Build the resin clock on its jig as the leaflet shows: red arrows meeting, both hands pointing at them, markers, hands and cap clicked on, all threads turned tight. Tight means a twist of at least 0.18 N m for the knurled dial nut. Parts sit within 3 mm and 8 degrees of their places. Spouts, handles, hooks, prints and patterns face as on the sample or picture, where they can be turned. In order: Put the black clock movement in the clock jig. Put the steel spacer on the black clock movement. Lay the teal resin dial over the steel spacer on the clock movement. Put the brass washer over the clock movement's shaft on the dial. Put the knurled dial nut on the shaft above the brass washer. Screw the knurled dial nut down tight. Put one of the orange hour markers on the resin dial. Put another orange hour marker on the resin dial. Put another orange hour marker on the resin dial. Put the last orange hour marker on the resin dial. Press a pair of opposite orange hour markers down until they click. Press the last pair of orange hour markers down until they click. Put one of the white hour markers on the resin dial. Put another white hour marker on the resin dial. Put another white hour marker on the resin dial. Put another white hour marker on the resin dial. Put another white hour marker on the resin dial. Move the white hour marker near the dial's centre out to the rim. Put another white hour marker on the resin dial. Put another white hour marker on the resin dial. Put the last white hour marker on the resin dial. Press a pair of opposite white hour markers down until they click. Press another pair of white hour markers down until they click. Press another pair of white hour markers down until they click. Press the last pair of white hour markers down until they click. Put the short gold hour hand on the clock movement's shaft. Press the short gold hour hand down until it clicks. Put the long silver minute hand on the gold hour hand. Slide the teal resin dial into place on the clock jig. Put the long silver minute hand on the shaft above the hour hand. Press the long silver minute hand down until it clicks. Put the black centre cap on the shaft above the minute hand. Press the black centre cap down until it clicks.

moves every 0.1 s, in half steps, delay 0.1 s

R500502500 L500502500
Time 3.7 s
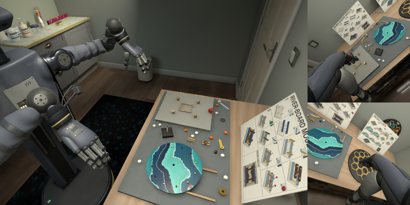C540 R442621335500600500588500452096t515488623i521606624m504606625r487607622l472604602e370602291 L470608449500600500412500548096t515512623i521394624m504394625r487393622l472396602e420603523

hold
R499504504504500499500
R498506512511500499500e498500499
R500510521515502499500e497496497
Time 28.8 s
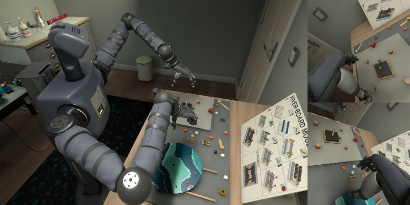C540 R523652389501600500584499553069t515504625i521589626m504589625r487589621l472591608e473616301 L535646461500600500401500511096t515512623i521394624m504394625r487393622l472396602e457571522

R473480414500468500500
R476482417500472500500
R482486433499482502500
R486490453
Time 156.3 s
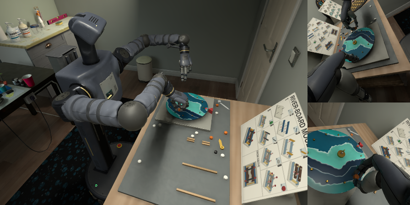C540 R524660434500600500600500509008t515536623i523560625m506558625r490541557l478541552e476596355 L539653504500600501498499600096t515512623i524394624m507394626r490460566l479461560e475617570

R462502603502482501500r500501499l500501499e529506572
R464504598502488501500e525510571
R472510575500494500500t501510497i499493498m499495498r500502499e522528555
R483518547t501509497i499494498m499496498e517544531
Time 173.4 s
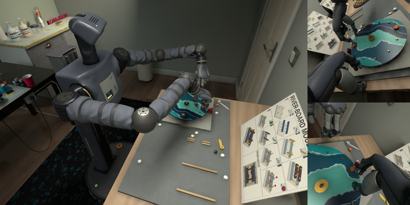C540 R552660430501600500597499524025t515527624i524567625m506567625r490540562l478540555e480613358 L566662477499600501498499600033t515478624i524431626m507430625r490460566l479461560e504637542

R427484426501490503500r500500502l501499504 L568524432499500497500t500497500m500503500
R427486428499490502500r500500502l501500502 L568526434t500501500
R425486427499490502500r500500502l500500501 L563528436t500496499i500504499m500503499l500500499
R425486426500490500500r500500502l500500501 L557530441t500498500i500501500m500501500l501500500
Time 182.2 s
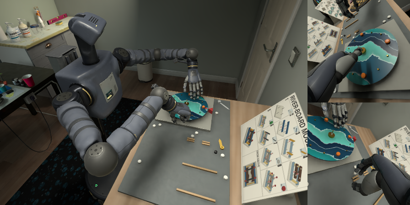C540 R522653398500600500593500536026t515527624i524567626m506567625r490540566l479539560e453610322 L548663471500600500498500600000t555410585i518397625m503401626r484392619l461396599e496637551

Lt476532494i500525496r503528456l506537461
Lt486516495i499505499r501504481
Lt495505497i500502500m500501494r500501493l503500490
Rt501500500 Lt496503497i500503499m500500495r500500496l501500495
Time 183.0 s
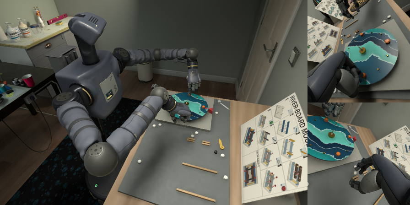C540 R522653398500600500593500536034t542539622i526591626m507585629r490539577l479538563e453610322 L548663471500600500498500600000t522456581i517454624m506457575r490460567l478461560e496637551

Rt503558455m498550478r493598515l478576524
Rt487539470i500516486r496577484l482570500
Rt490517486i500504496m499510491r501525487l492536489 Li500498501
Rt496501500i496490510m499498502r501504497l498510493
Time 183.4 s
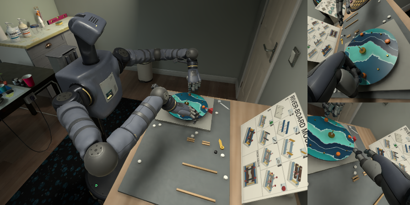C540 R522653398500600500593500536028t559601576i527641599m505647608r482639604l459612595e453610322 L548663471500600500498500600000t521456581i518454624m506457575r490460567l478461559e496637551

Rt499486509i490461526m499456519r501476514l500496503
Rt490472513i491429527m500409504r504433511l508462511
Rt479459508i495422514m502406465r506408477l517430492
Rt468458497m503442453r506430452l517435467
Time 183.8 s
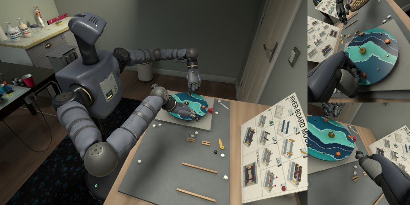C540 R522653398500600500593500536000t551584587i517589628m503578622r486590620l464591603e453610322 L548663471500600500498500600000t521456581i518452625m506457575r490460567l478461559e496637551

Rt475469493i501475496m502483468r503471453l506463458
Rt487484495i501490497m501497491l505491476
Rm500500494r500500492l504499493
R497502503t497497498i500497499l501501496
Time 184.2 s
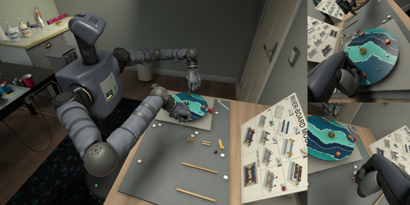C540 R522653398500600500593500536000t524547582i517549625m506543579r490540568l477538563e453610322 L548663471500600500498500600000t521456581i518452625m506457575r490460567l478461559e496637551

R500504513503498497500i500498499 L497500501496498499500
R505510525504498495500 L497500503494496500500
R507514542507496490500i500499500 L499502504492496499500
R512518554513494485500i500499500 L499502504489494501500
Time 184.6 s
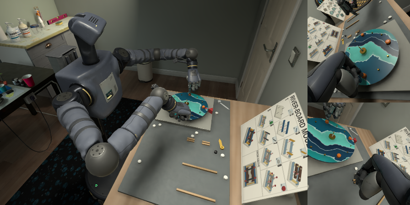C540 R523654402503600502593497537000t521545580i518546624m506544575r490540566l477539560e455612324 L547663471500600497496503600000t521456581i518452625m506457575r490460567l478461559e495637552

R513522563516492482500i500499500 L499502504487494500500
R515526564515492480500i500501500 L499500502487494500500
R515526564515492480500 L497500501489494501500
R513526559514492482500 L497500503489494501500
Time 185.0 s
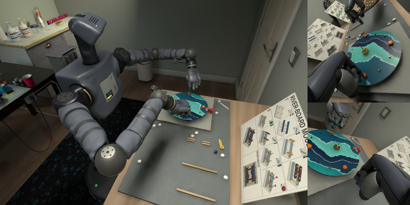C540 R527659415515598513589481541000t521544580i518546624m506544575r490540566l477539560e459621328 L548663471500599488492511599000t521456581i518452625m506457575r490460567l478461559e492637555

R511524545511496487500e515538519 L499502504489494501500
R505520531505498491500e513520517 L499502502489494503500
R501512515e508508509 L497502501489496503500
Re504504506 L497500503489496501500
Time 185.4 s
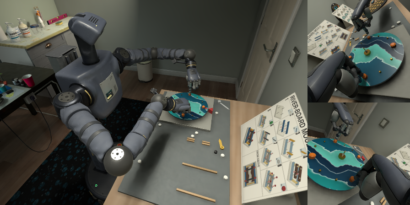C540 R530663424523595520586471542000t521544580i518546624m506544575r490540566l477539560e462626331 L548663471499598481487519597000t521456581i518452625m506457575r490460567l478461559e489637557

L497500503489494501500
L497502503489494503500
L497502501489496503500
L499502502491496501500
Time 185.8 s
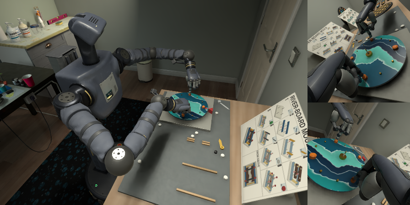C540 R530663424523595520586470542000t521544580i518546624m506544575r490540566l477539560e462626331 L548663471498596473483527595000t521456581i518452625m506457575r490460567l478461559e487637559

hold
hold
hold
hold
R504504501 L497504503
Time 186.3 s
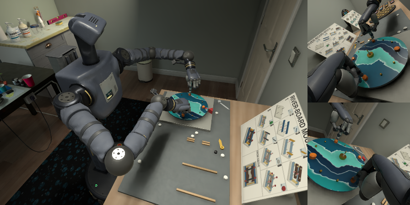C540 R530663424523595520586470542000t521544580i518546624m506544575r490540566l477539560e462626331 L548663471498595470482529594000t521456581i518452625m506457575r490460567l478461559e486637560

R508508501501500503500 L497508503
R504512501 L497512503
R500516500 L497514501
R498520499 L496518501
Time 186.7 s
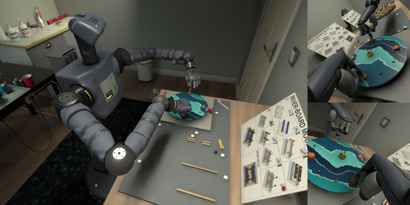C540 R531665424522595520586471542000t521544580i518546624m506544575r490540566l477539560e462627332 L548665472498595470482529594000t521456581i518452625m506457575r490460567l478461559e486638560

R498522499 L496522501
R498530499i500501500 L497530501
R498538499 L498538499501500503500
R498538499i500501500
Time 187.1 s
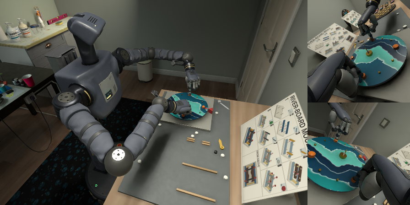C540 R531665424524595521585469542000t521544580i518547624m506544575r490540566l477539560e462629332 L548665472499595469482530594000t521456581i517452625m506457575r490460567l478461559e485638560

L499538502i499500500
hold
Ri499501500
R502538501 L500538500
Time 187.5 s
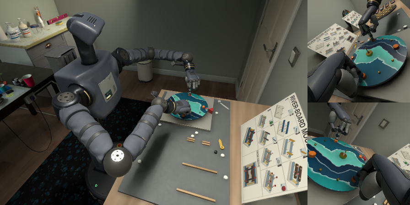C540 R531666424525595522585468542000t521544580i517547624m506544575r490540566l477539560e461630332 L548666472500595468482531593000t521456581i517452625m506457575r490460567l478461559e485638560

R502542501i500501500 L500542500
R503546499 L500544500
R503550499 L499548502
R503554497i499502500 L501552503
R501554496 L501552504
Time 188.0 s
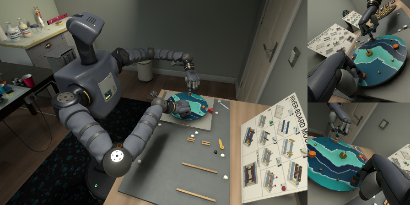C540 R531666424525594522585467542000t521544580i517547624m506544575r490540566l477539560e461630331 L548666472500595468482532593000t521456581i517452625m506457575r490460567l478461559e485638560

R499554496 L500552506
R504554495i500502500 L505552504i500501500
R508554494 L509552499
R514554496 L508552494i500503499
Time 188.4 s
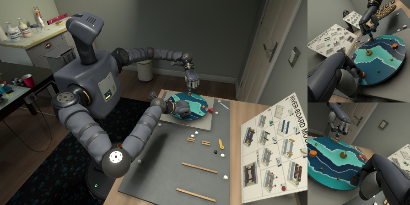C540 R530666424526594522584467542000t521544580i517549625m506544575r490540566l477539560e461631331 L548666473500594467482532593000t521456581i517449625m506457575r490460567l478461559e485638560

R515554500495502509500 L506552494
R511554504i499501500 L502552494i500502499
R507554504i499502500 L497552497
R501554503i499502500 L495552503i500501500
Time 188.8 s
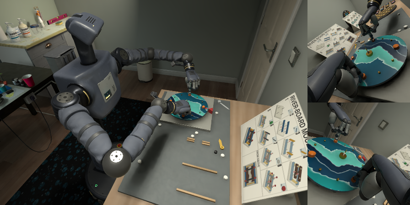C540 R531666424526594522585467542000t521544580i517546624m506544575r490540566l477539560e461631332 L548666471500595467482532593000t521456581i517454624m506457575r490460567l478461559e485639559

R497554501 L494552506
R496554499i499503500 L496552507
R499554496i499504501 L500552506i500499500
R503554497i499504501 L502552501
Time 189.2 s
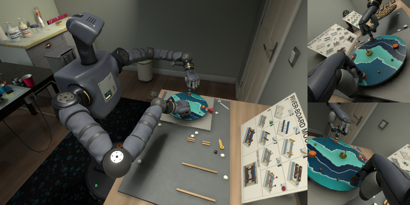C540 R530666424526594522585467542000t521544580i517549625m506544575r490540566l477539560e461631331 L548666472501595467482532593000t521456581i517451625m506457575r490460567l478461559e484638560

R509554499 L503552497
Ri499503500
Ri499504501
Ri499505501 L502552501
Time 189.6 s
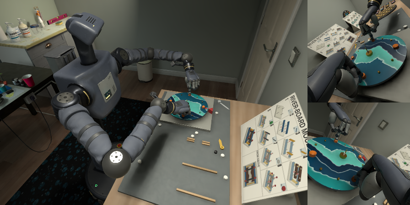C540 R530666424526594522584467542000t521544580i517549625m506544575r490540566l477539560e461631331 L548666472500595467482532593000t521456581i517452624m506457575r490460567l478461559e485639560

hold
R506550500i499506501 L502548501
R506532500 L502530501i499498500e511502491
R506510500i499506501 L500510500i499497500e514500490
R506498502i499506501 L500496500e514500490
R504488501i498508501 L498486499i499496501
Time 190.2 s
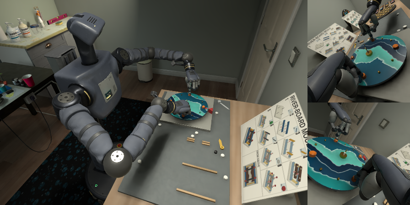C540 R531666424524595521585469542000t521544580i517548625m506544575r490540566l477539560e461629331 L548666472499595469482530594000t521456581i517452624m506457575r490460567l478461559e485637560

R503476503i498509502 L492476498
R508474509i500501500 L481474494i499498501
R535484522i500498499 L456484481i500498501
R565496533i500497499e543490550 L430496469i500499500
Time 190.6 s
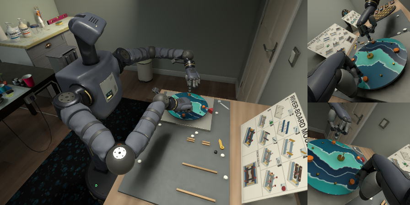C540 R533661425522595520586471542000t521544580i517549625m506544575r490540566l477539560e465625334 L546660471498595470482529594000t521456581i517451625m506457575r490460567l478461559e485635561

R581502543i500501500e549490562 L415504462i500501500
R583504543e546492565 L410506460
R579506542i500502501 L410508460
R574510538i500502501 L415510462
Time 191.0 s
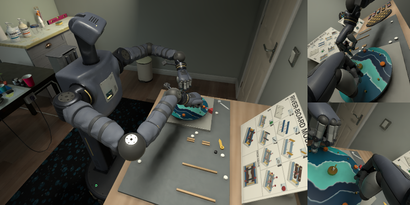C540 R549661433522596520586472542000t521544580i518546624m506544575r490540566l477539560e473623344 L531660463498595470482529594000t521456581i517452624m506457575r490460567l478461559e481631565

R556514529 L437514473
R534518517 L459518485
R514514509 L479514493
hold
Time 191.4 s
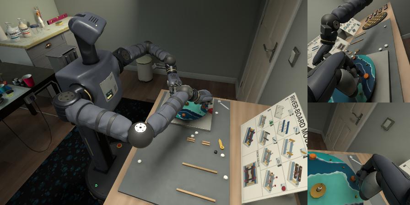C540 R562663439522596520586472542000t521544580i518548625m506544575r490540566l477539560e479624356 L517663457498595470482529594000t521456581i517452625m506457575r490460567l478461559e479629566

hold
hold
hold
hold
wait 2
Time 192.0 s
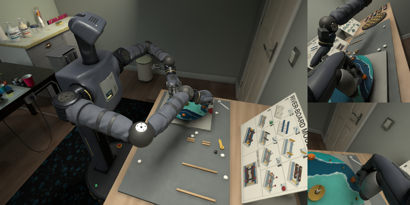C540 R562663439522595520586471542000t521544580i518548625m506544575r490540566l477539560e479624356 L517663457498595470482529594000t521456581i517452625m506457575r490460567l478461559e479629566

R496504501
hold
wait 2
R498504499 L498504499
R500508500 L498508499
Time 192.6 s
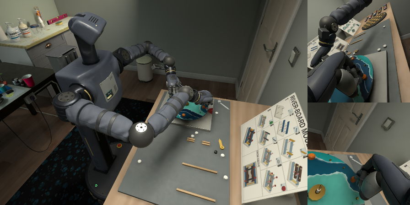C540 R562664439522595520586471542000t521544580i518548625m506544575r490540566l477539560e479624356 L517663457498595470482529594000t521456581i517452625m506457575r490460567l478461559e479629566

R500510500 L498512499
R497512501 L497516501
R496516501 L497520501
R496524501 L497524501
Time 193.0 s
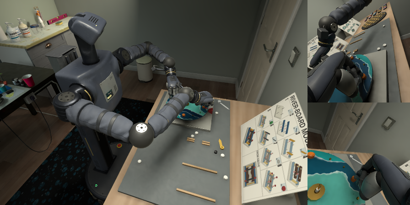C540 R562665439523595520586471542000t521544580i517549625m506544575r490540566l477539560e479626356 L517665456498595470482530594000t521456581i517451625m506457575r490460567l478461559e479630566

R497532501 L497532501
R499538502i500497499 L499538504501500503500i500501500
R500540500 L499540504
hold
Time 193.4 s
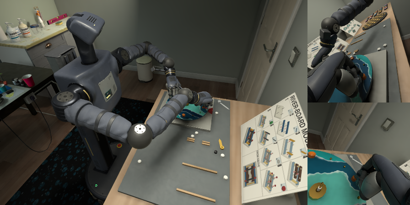C540 R562665439525595521585468542000t521544580i517550625m506544575r490540566l477539560e478627356 L517666456500595468482532593000t521456581i517452624m506457575r490460567l478461559e478630566

Ri500496499
Ri501495498 Li500499500
hold
R502542501i501495498 L501538504i500499500
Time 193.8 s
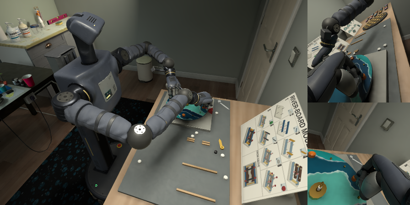C540 R562666439525594522585468542000t521544580i517549625m506544575r490540566l477539560e478627356 L517666456500595468482532593000t521456581i517453624m506457575r490460567l478461559e478630566

R500546500 L501540504i500499500
R499550497 L503540505
R499554497 L502540507
R497554497 L503540509
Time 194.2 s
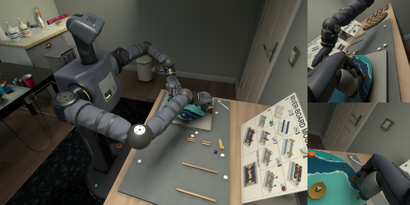C540 R562666439526594522585467542000t521544580i517549625m506544575r490540566l477539560e478628356 L517666456500595467482532593000t521456581i517453624m506457575r490460567l478461559e478630566

R496554494 L503540511
R498554493 L506540508i500499500
R504554493e503508509 L509540505i500499500
R509554497i501493498 L510540501
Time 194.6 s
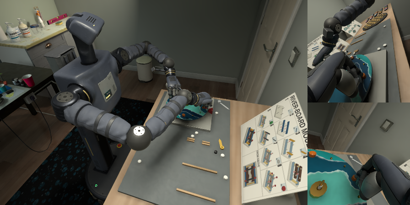C540 R561666439526594522585467542000t521544580i517550625m506544575r490540566l477539560e478628355 L517666457499594467482532593000t521456581i517452625m506457575r490460567l478461559e478630566

R511554499 L507540498
R506554502i501494498 L503540499
R501554503i500496498 L500540500i499499500
R497556503 L496540505
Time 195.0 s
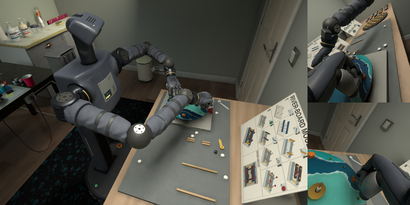C540 R562665439526594522585467542000t521544580i517548625m506544575r490540566l477539560e478627356 L517666456500595468482532593000t521456581i518454624m506457575r490460567l478461559e479631566

R494556500i501495498 L497540510
R494556498 L499540510
R497556495i501492497 L503540511i499498500
R501556496i502490496 L504540508i499498500
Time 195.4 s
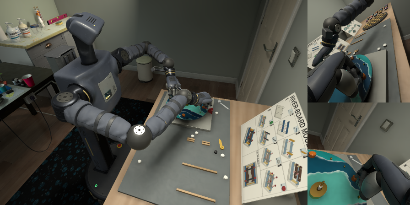C540 R561666439526594522585467542000t521544580i516552626m506544575r490540566l477539560e478627355 L516666457500595467482532593000t521456581i517451625m506457575r490460567l478461559e478629567

R507556498 L506540502i500498500
Ri502488496
R504556499i502487495
hold
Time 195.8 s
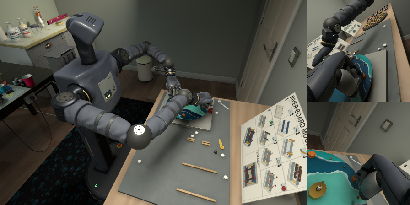C540 R562666439526594522585467542000t521544580i517550625m506544575r490540566l477539560e478627356 L517666456499595467482532593000t521456581i517452624m506457575r490460567l478461559e478630566

Ri502490496 Li499497500
R501552498 L503538503
R501534498 L503524503i499496501
R502512501 L501510503
R501500503 L500498500i499495501
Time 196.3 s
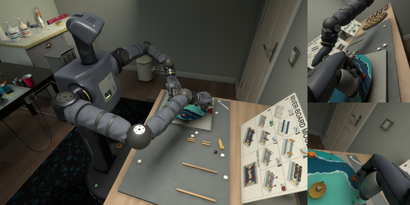C540 R562665439525595521585468542000t521544580i517550625m506544575r490540566l477539560e478626356 L517666457498595468482531593000t521456581i517452625m506457575r490460567l478461559e479630566

R497490501i501489496 L500488500
R494478500i501491496 L497480501i499494501
R494472500i499503501 L493482502i500499500
R496486501i499505502 L496490501i500501500
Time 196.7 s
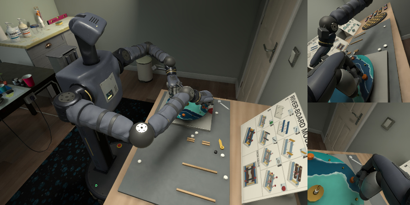C540 R562662439522595520586471542000t521544580i519540621m506544575r490540566l477539560e479624356 L517663457498595470482529594000t521456581i517451625m506457575r490460567l478461559e479629566

R497498501i499507503
Ri499505502
hold
hold
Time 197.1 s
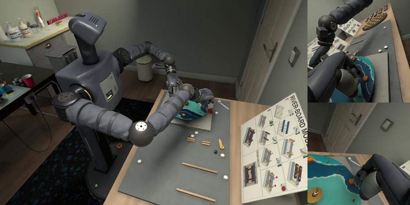C540 R562661439522595520586471542000t521544580i517547624m506544575r490540566l477539560e479623356 L517661456498595470481529594000t521456581i517452625m506457575r490460567l478461559e479629566

hold
Lt500500502i500497501
Lt499502517i499483504m499499511
Lt497519538i501466505m499490532
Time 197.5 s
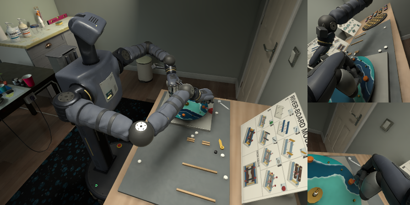C540 R562661439522595520586471542000t521544580i517548624m506544575r490540566l477539560e479623356 L517662456498595470482529594000t521456582i517450625m506457575r490460567l478461559e479629566

Lt495542540i504454500m499462547
Lt496552524i506461496m501441537l501500500
Lt498537507m501456519
Lt499519499i504485496m501472502
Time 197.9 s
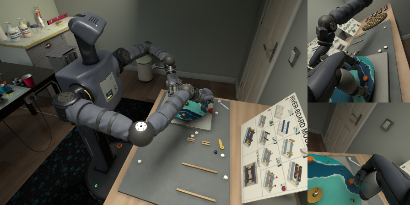C540 R562661439522595520586471542000t521544580i517548624m506544575r490540566l477539560e479623356 L517662456498595470482529594077t516500625i521405627m506412625r490460567l478461559e479629566

Lt499507498m501488499
hold
Lm500497500
Lt500501500
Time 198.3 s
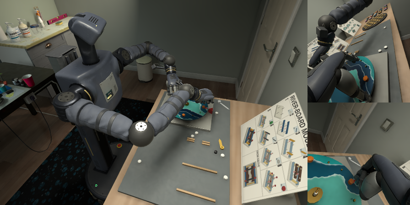C540 R562661439522595520586471542000t521544580i517548624m506544575r490540566l477539560e479623356 L517662456498595470482529594096t515512623i524397625m507394625r490460567l479461559e479629566

hold
hold
hold
R488490492e498490493 L491502489500498500500t500488502i500508501m500509500
